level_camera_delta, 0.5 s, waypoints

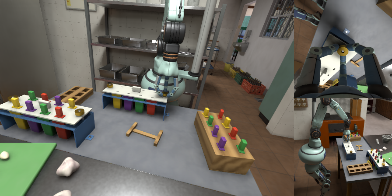R 104 269 593, 1 100 0, -14 0 -99, 23, tips 0 -20 146, 17 10 146, -16 9 146. Base. Camera 383, 4 45 89, 100 -8 0

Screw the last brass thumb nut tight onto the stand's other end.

R500502501501624500485t500514494i479492489m521488488 B500500500
